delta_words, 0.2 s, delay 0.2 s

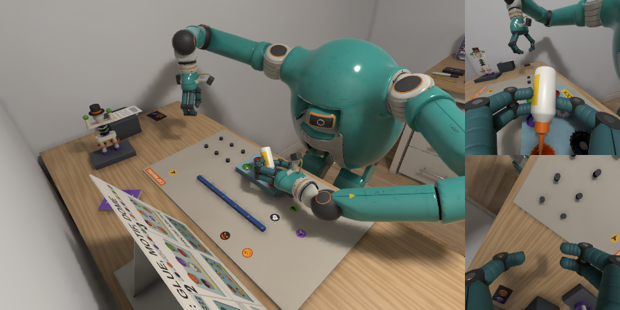R -158 438 874, 0 100 1, -17 1 -99, 48, tips 0 -33 129, 12 32 130, -12 32 130. L 71 491 628, -51 11 85, 85 24 48, 25, tips 0 23 129, 12 -20 131, -12 -18 131. Base. Camera 557, -3 59 81, 100 5 0

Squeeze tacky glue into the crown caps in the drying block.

R right 0 open 1t500500500i500500500m500500500 L down 5 near 1 tipaway 0 close 15t500493497i500508497m500504498 B500500500
